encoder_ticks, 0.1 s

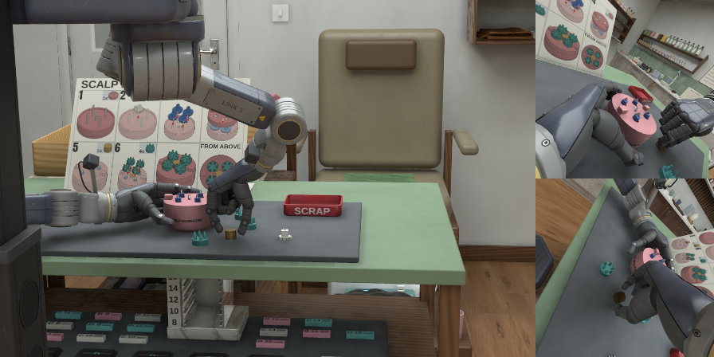R joints -20 86 114 87 -63 -95 -149, 467 -242 35, 6 -1 -100, 26 97 1, 17, tips 15 24 124, 16 69 125, 7 43 74, -10 40 66, -21 39 60. L joints 8 27 -45 60 115 -30 -28, 538 -138 51, -12 -96 -26, -97 17 -18, 96, tips 15 21 118, 21 -115 119, 4 -115 120, -12 -116 116, -28 -111 97. Torso joints 618. Base. Camera -1136 -505 485, 97 12 -22, 12 -99 -1
1824,3026,3347,3036,1327,961,353,17,15,24,124,16,69,125,7,43,74,-10,40,66,-21,39,60,2138,2352,1533,2731,3360,1708,1729,96,15,21,118,21,-115,119,4,-115,120,-12,-116,116,-28,-111,97,618,0,0,2048

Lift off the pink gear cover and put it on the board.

1822,3031,3343,3040,1325,957,355,18,15,24,124,16,69,125,7,43,73,-10,40,66,-21,39,60,2138,2353,1533,2731,3361,1708,1729,96,15,21,118,21,-115,119,4,-115,121,-12,-116,116,-28,-112,96,618,0,0,2048
